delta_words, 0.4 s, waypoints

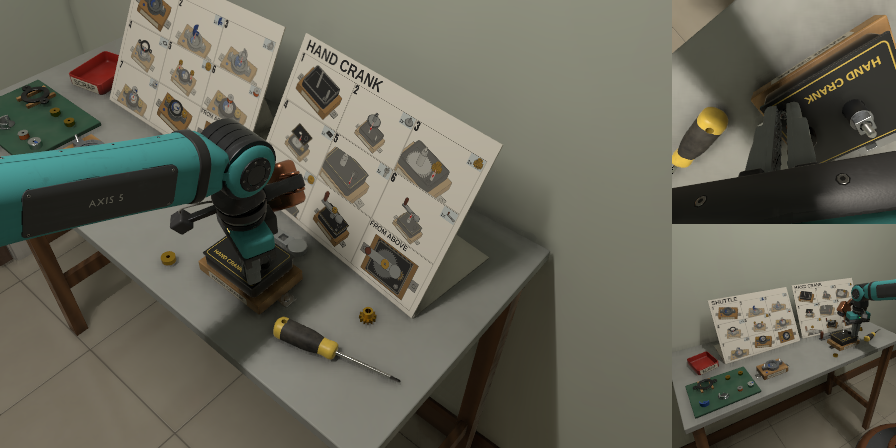R -129 738 636, 0 100 0, -48 0 88, 7. Base. Camera 1602, 0 71 71, 100 0 0

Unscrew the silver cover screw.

R right 1 ccw 33 close 7 B500500500
